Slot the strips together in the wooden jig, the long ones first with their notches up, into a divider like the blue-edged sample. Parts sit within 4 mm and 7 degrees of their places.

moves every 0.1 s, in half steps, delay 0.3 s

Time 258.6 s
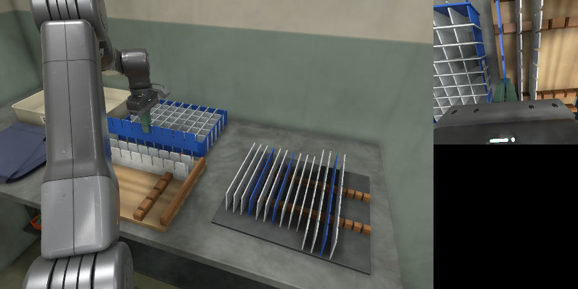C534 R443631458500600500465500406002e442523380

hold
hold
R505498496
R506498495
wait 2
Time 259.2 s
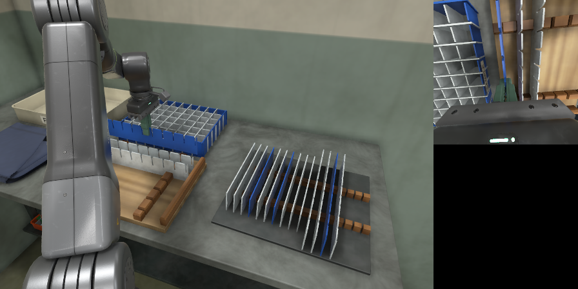C534 R443632458500600500465500406002e442523380

hold
R500512497
R500526497500498500500
R502534499
R502532499
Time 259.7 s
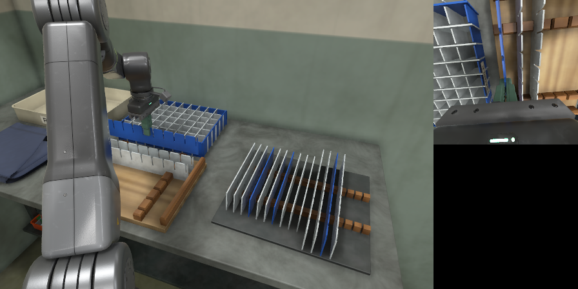C534 R444633458500600500465500406002e442523380

R502530496
R500524497
R500520497
R502516499
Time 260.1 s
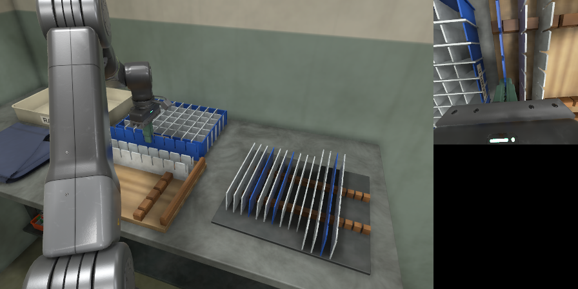C534 R444640458500600500466500406002e442527383

hold
R500500497500500500500
hold
hold
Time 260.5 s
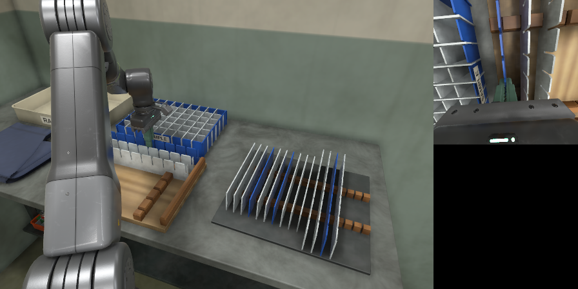C534 R444644458500600500466500406002e441528385

hold
R500500497500500500510
hold
hold
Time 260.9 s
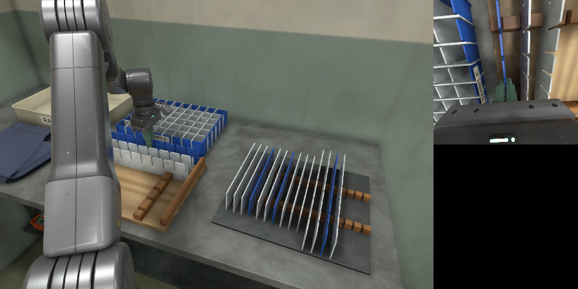C534 R444644458500600500466500406002e441528385

hold
hold
hold
hold
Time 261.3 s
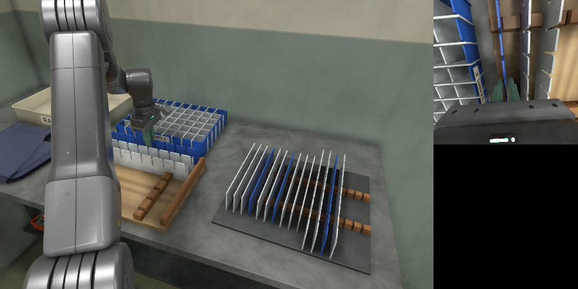C534 R444644458500600500466500406012e441529385

R502486499
R502470499
R505444496500502500500
R508418494500504500500
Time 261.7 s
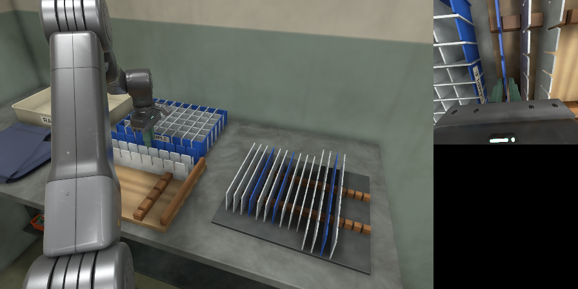C534 R444643458500600500466500406012e441528384

R528412487500510500500
R555426474500518500500
R580452463500524500500
R593480458500530500500
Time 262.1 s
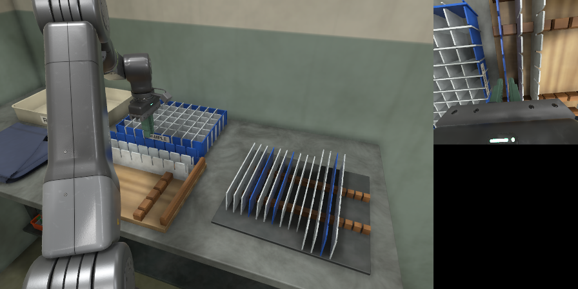C534 R447628457500600500462500407012e444521378

R598496457500534500500
R597500456500534500500
R598498455500534500500
R598498455499534498500
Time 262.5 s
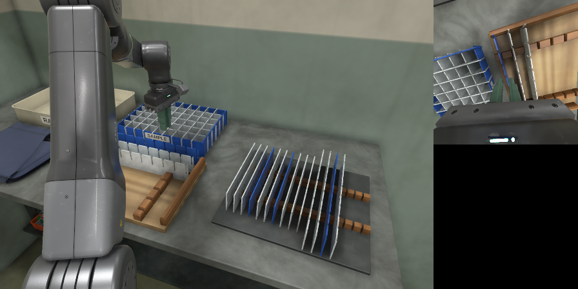C534 R466622449500600500443500418012e453514371

R598498457499534498500
R598500457500534500500
R599500456500534500500
R598500455500534500500
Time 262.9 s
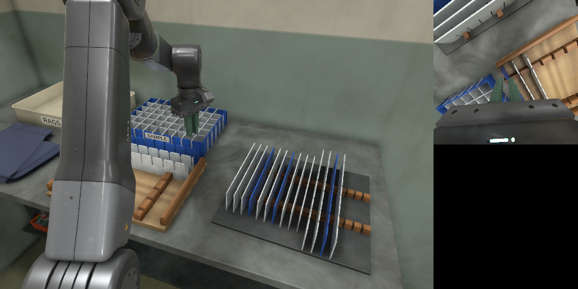C534 R488622439500600500423500436012e464510367

R597500456500536497500
R597500456500534497500
R595500457500534500500
R598500457500534500500
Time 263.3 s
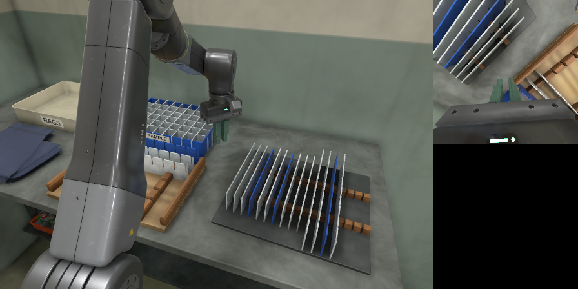C534 R510622430500600500409500459012e474509363

R598500457499534498500
R595498457499534498500
R595498457500534500500
R597500456500534500500
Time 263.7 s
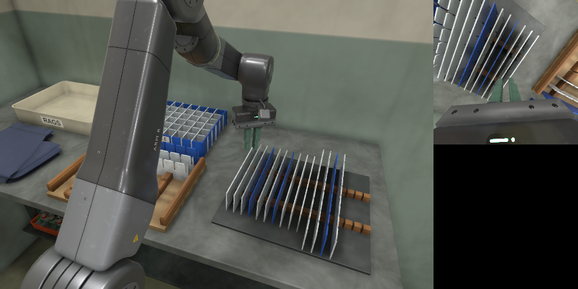C534 R531622421500600500401500484012e485510361

R597500456499534498500
R596500459499534498500
R595500457500534500500
R595500457502534499500
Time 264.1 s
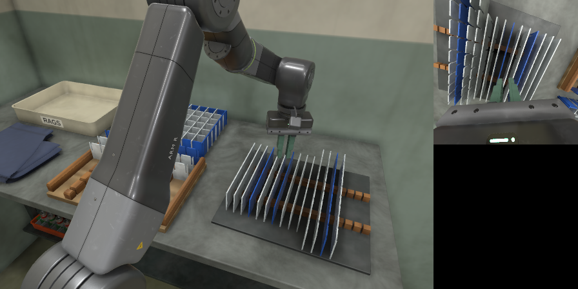C534 R553622411500600500401500510012e496513358

R593500458500528497500
R592498459499520498500
R572498466500512500500
R548498477
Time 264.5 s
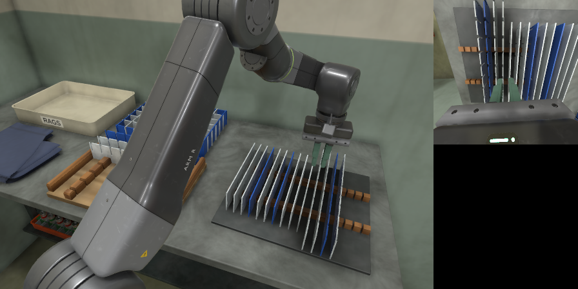C534 R575623402500600500406500534012e508518356

R523498488
hold
hold
hold
